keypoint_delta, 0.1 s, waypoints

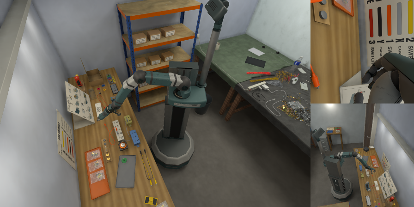R -495 1190 893, -44 79 43, -70 0 -71, 14, tips 17 27 106, 17 67 108, 6 44 75. Base. Camera 1311, 0 75 67, 100 0 0

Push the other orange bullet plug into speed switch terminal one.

R500503500497501497503501504t500500500i500500500m500500500 B501500500
